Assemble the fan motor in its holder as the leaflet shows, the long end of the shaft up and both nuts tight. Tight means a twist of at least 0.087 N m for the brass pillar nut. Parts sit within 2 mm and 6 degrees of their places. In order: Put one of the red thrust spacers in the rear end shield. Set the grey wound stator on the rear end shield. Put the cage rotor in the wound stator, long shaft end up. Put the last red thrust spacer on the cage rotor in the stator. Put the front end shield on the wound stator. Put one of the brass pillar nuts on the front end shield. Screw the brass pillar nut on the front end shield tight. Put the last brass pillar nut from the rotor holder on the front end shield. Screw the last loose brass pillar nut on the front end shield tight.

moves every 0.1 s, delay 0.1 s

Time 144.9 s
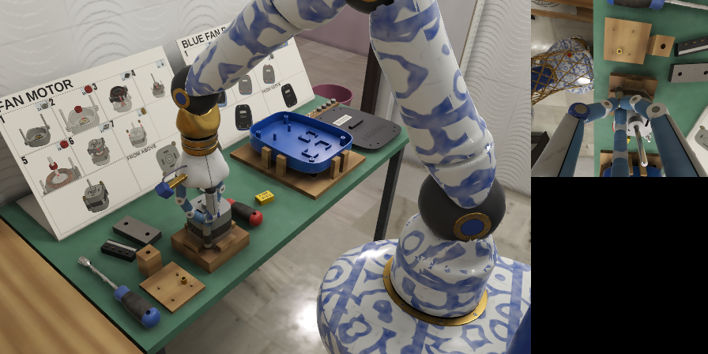C535 R479641413500600500457500590004t500490646i509504646m493506646e535528382

R500499500500502500500
R501498499500502500500
R500500500500500500500
R500500500
hold
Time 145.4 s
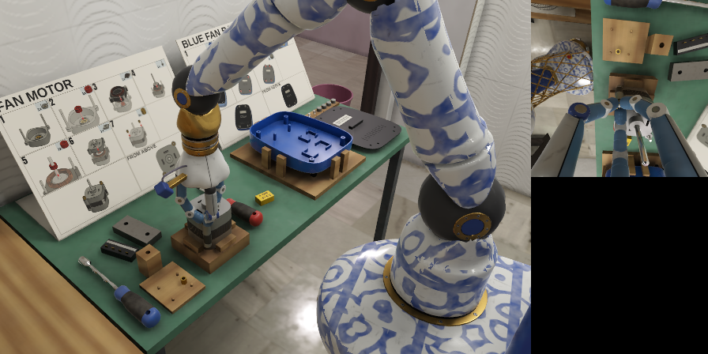C535 R479642413500600500458500591004t500490646i509504646m493506646e535528382

Rt501524484i466489474m525475475
hold
Rt501523485i468487475m526477475
Rt501512493i483494490m513489490
R501499500t500499500i500499500m501500500
R501498500i501500500m499500500
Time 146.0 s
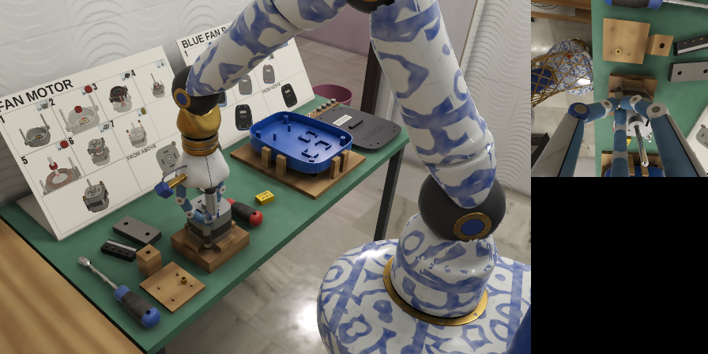C535 R479641413500600500458500591006t500489646i510504646m492507646e535528382

R500498500t500499500i501501500m499500500
Rt500499499i501501499m498500499
R500499500t500497499i501502499m497501499
Rt500492500i505504500m492503500
Rt500493501i505504500
Rt500496501m495502501
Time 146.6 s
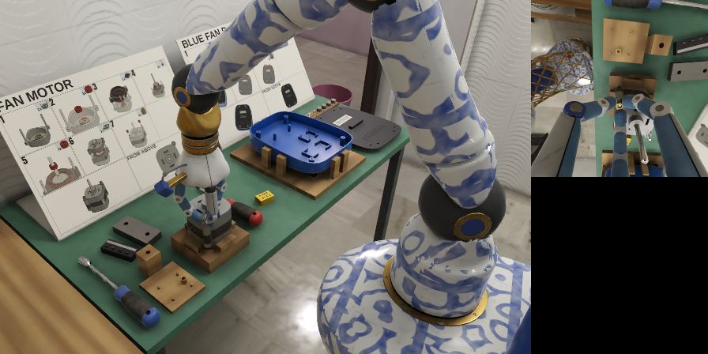C535 R479641413500600500458500591018t500482646i514507646m487509646e535528382

Rm498500500
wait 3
R500500500
hold
hold
R500493500
R499485499500497500500i500501500
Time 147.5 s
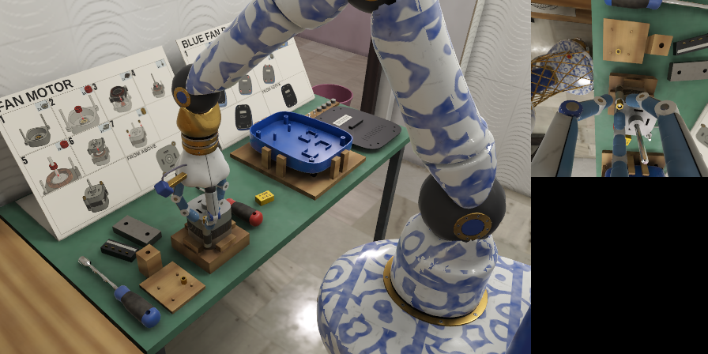C535 R479640413500600500458500591023t500480647i517509646m483510646e536527382

R494480491500484500500t500501500i499500500
R488481482500469500500
R485490477500461500500
R484501476501458499500
R487513480501457499500
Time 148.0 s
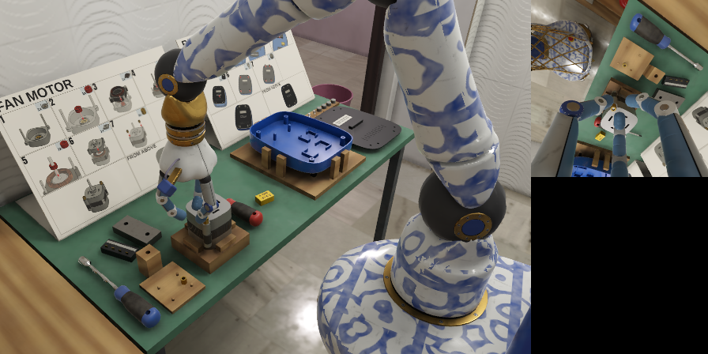C535 R473633403500600501416500554022t500481647i516509646m483510646e537526381

R490521485500457500500
R493525490499458500500
R496528494500457500500
R497530496500458500500
R498531497500460500500
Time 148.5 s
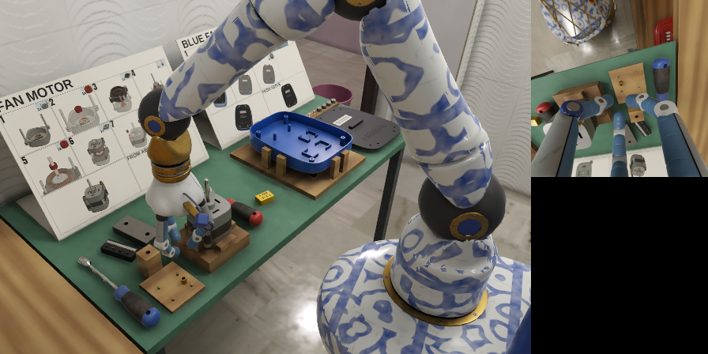C535 R470648398501600501403501475022t500481647i516509646m483510646e529531384

R499526498500470500500
R501519499500481500500
R501510500500491501500
R500503500500497501500
R500499500
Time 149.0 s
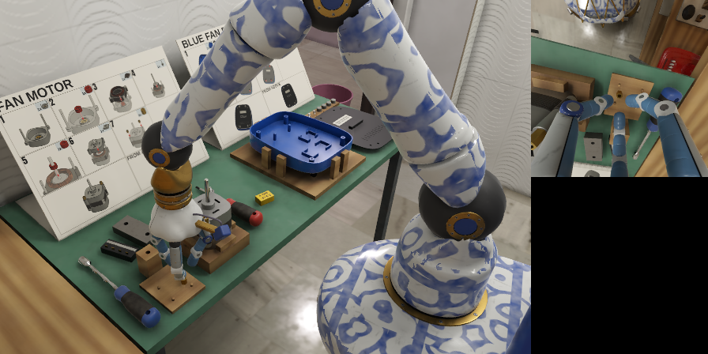C535 R469657398500600501417501445022t500481647i516509646m483510646e524535388

hold
hold
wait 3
R500508500499500499500t500501500i499500500m501499500
R500517501t500505498i495497498m506497498
R499520501t500501500i499500500m501499500
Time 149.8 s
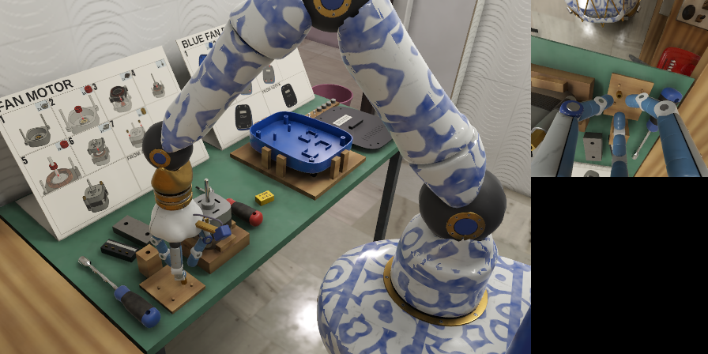C535 R469659398501600500417501445021t500482647i516509646m484509646e522537388

R500517500t500504498i496498498m504497498
R501510500t500500501i501500501m500500501
R501504500t500503501i498499501m503499501
hold
Rt500504501i497498501m504498501
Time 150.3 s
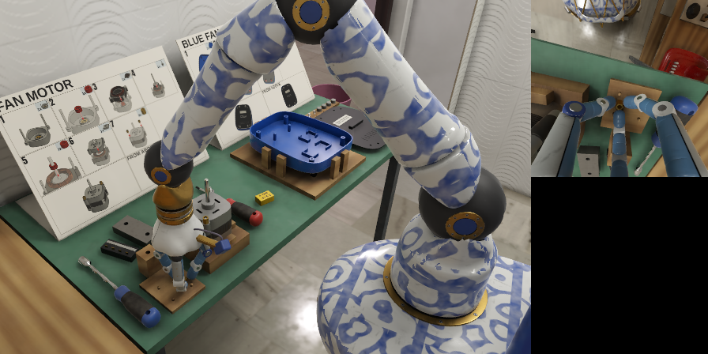C535 R469665398501600500417501445014t500486647i513508646m487507647e519539389

Rt500505500i496498500m504497500
Rt500506500i496498500m505497500
Rt500502499i499499499m502499499
Rt500504497i495497497m506497496
Rt500507495i491494494m510494493
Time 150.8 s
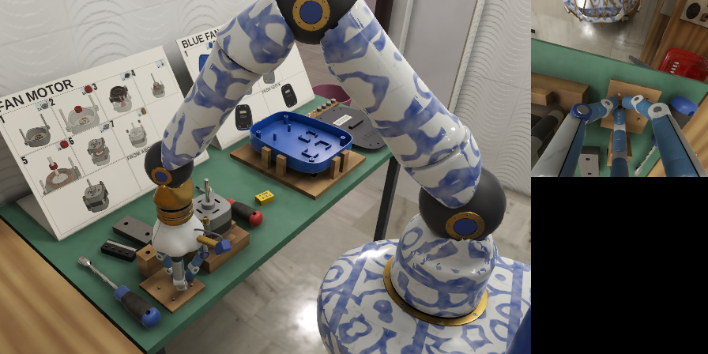C535 R469665398501600500417501445008t500489647i511507647m490506648e519539389

Rt500507496i491495495m509494494
Rm508495495
Rm507495496
hold
R500498500
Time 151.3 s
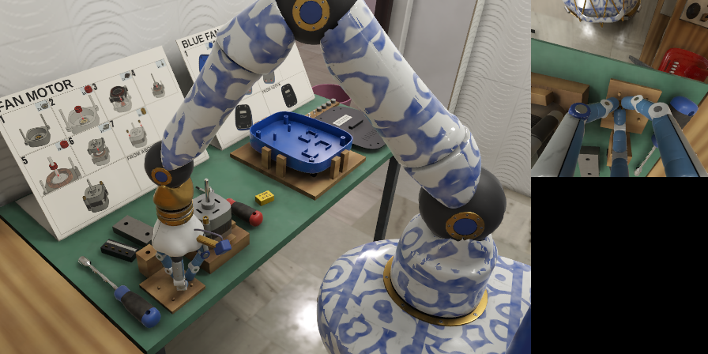C535 R469665398501600500417501445006t500490646i511506646m491506646e519539389

R500492500500499500500
R500483500500497500500
R500471501500492500500
R500462502500485500500
R501457505500479500500
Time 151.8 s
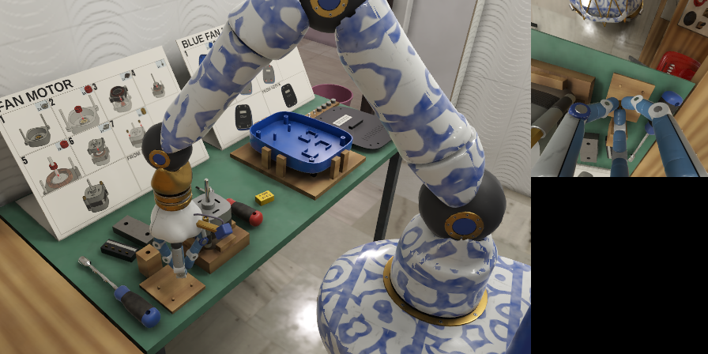C535 R469653398500600500424500435006t500490646i510506646m491506646e527533389

R502454509500474499500
R503454514500471499500
R504456519500469499500
R506461526500468499500
R507468532500468500500
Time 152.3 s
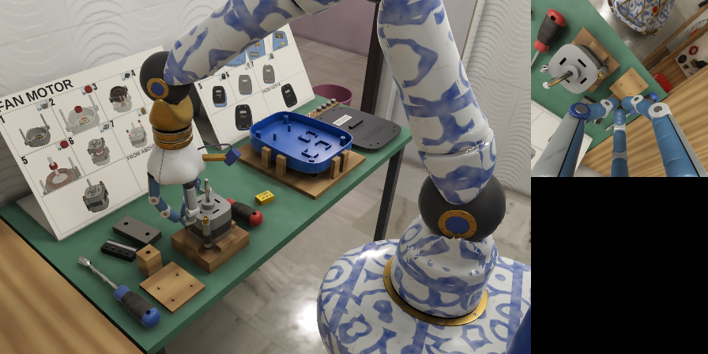C535 R471629407501600500470501405006t500490646i510506646m491506646e540526391

R508477539500468500500
R510485544501469500500
R510497546501470500500e501503513
R510508544501471499500
R508522534501474499500
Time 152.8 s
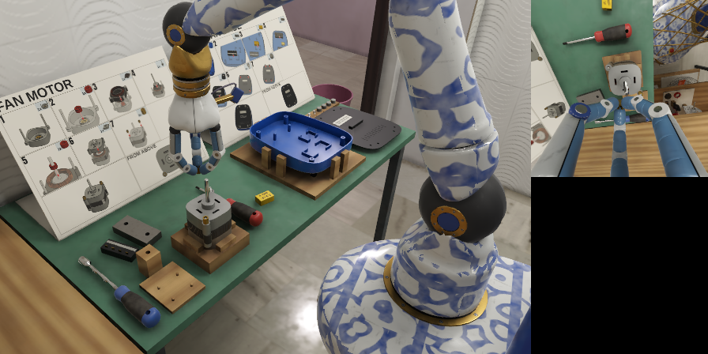C535 R476624430500600500528500404006t500490646i510506646m491506646e543527399

R505531522501478500500
R503530511501485500500
R501522504500491501500
R500511500500495501500
R500503499
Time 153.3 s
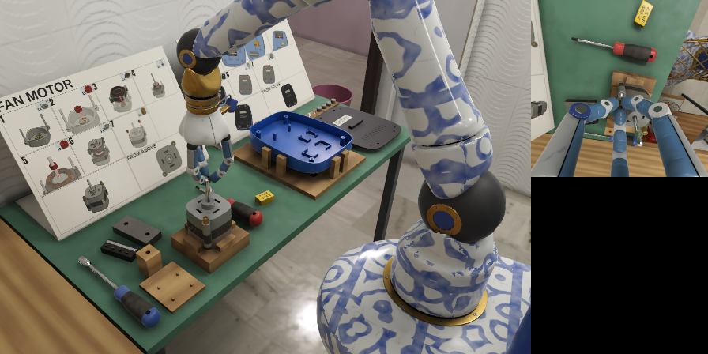C535 R478637437500600500552500414006t500490646i510506646m491506646e540531406

hold
hold
hold
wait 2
R501500500500502500500
R502502501499504499500
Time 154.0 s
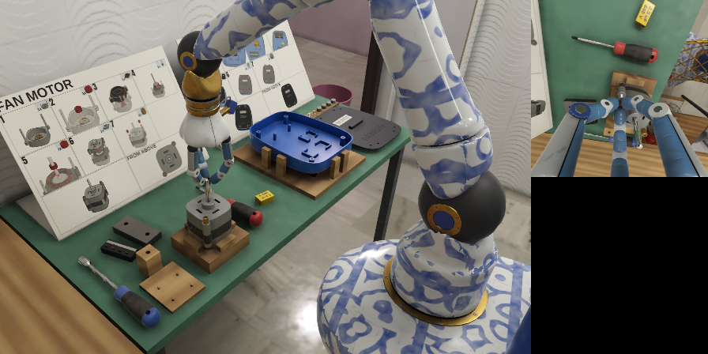C535 R478637436500600501551501414006t500490646i510506646m491506646e540531405

R503504501499504499500
R502505501500503500500
R501504500500502500500i491496496
R500505500
R500505500
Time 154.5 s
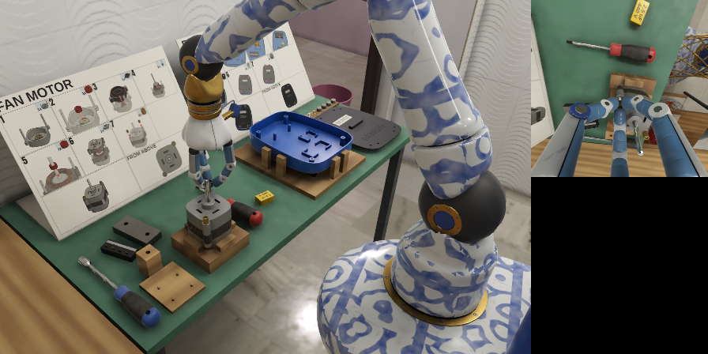C535 R479639437501600500546500411006t500490646i510506646m491505646e539531406

R501505500
R501504500
hold
R500499500
hold
R500500501
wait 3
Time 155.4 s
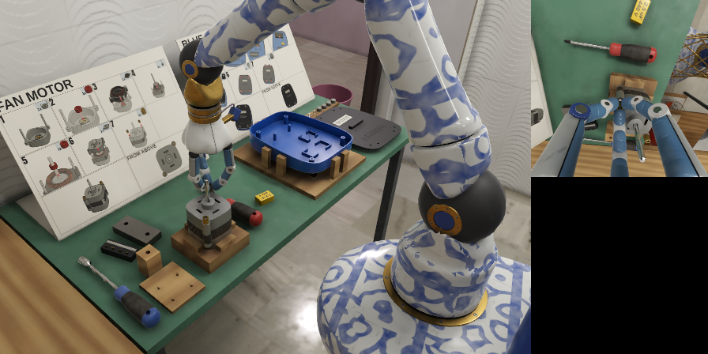C535 R479640437501600500547500412006t500490646i509506646m490506647e538532407

R501500502493512499500i490494494m511494494
R502500503486526498500t500509496i487492492m514492492
R501500503484540496500t500510495m514492491
R501500503486550492500m515491491
R501500502492555490500
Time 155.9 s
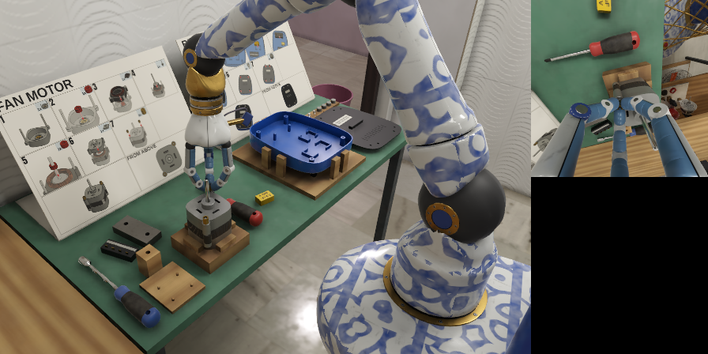C535 R479640437501598479492479403005t500491646i509506646m490506647e536536412

R501500501497556488500t500509496
R501500500499557487500t500508496i486492491
R500500501499557487500
R500500501499557487500
R501500500499557487500
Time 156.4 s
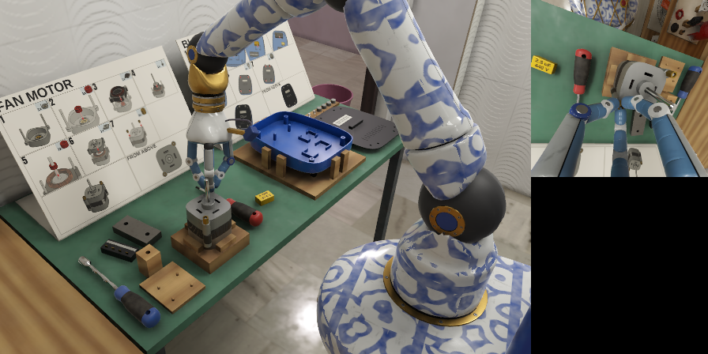C535 R479640437499597476407491464005t500491646i511505647m492506646e532536408

R501500500500557487500i484494490m511490492
R500500501500557486500
R500500501499556487500e489502488
R500500501499557487500
R500500501500557487500
